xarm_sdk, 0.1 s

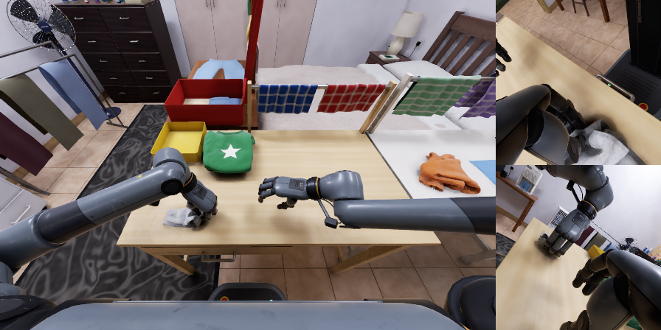R 391 -78 849, 10 35 -93, 30 88 36, 49, tips 17 14 124, 27 80 125, 6 80 125, -16 80 121. L 370 162 806, 3 29 -96, 23 93 29, 1, tips 17 -44 119, 25 -61 124, 6 -61 123, -14 -58 121. Base. Head 0 50. Camera 127 0 1350, 64 0 -77, 0 -100 0
right.set_servo_cartesian([390.7, -77.7, 849.0, 158.9, -1.0, 161.9])
right.set_gripper_position(437)
right.move_thumb(16.6, 14.0, 123.6)
right.move_index(26.6, 80.0, 124.6)
right.move_middle(5.6, 79.7, 124.8)
right.move_ring(-15.6, 80.2, 121.3)
left.set_servo_cartesian([369.5, 161.6, 806.4, 163.4, -2.5, 166.6])
left.set_gripper_position(10)
left.move_thumb(17.3, -43.7, 119.3)
left.move_index(24.8, -61.3, 123.8)
left.move_middle(5.6, -61.4, 123.3)
left.move_ring(-13.6, -58.4, 121.0)
base.move(0.0, 0.0, 0.0)
head.move(0.0, 50.0)

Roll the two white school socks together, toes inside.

right.set_servo_cartesian([390.5, -77.9, 849.0, 158.9, -1.1, 161.8])
right.set_gripper_position(438)
right.move_thumb(16.5, 14.6, 123.5)
right.move_index(26.4, 80.2, 124.6)
right.move_ring(-15.4, 79.8, 121.3)
left.set_servo_cartesian([370.4, 164.8, 807.1, 166.0, -2.9, 166.5])
left.set_gripper_position(0)
left.move_thumb(20.5, -63.6, 109.2)
left.move_index(23.8, -43.3, 116.8)
left.move_middle(5.6, -52.8, 120.3)
left.move_ring(-13.9, -57.8, 120.9)
base.move(0.0, 0.1, 0.0)
